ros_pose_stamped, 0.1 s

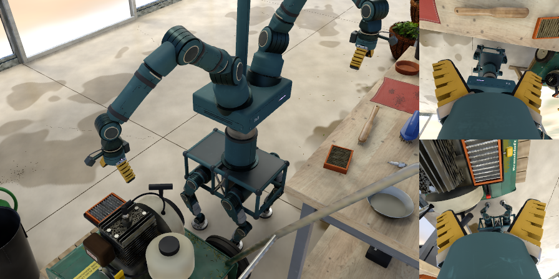R 10 -724 925, 0 0 -100, -100 0 0, 87. L 488 78 1168, 0 0 -100, 0 -100 0, 87. Camera 857 -1267 1819, -50 61 -62, 78 63 -1
right_pose: {position: {x: 0.0096, y: -0.7243, z: 0.9252}, orientation: {x: -0.706, y: 0.708, z: 0.000, w: 0.001}}
right_gripper: {position: 0.0872}
left_pose: {position: {x: 0.4883, y: 0.0781, z: 1.1678}, orientation: {x: 1.000, y: 0.000, z: 0.000, w: 0.000}}
left_gripper: {position: 0.0870}

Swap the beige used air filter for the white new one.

finished: true
